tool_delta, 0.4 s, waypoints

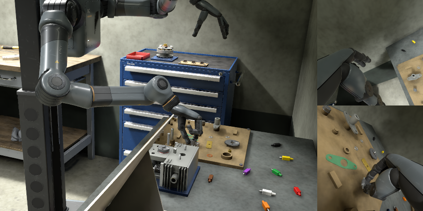R 139 499 1120, 13 95 -28, 99 -12 5, 0, tips 17 36 123, 24 55 124, 6 44 74, -13 40 66. L 211 159 1391, 0 100 0, -100 0 9, 96, tips 17 13 122, 29 -106 123, 6 -107 125, -18 -107 121. Base. Camera 522, 1 32 95, 100 -4 0

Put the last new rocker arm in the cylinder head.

R499500498t502516494i499486494m500500495r500500494 L500500500 B500500500
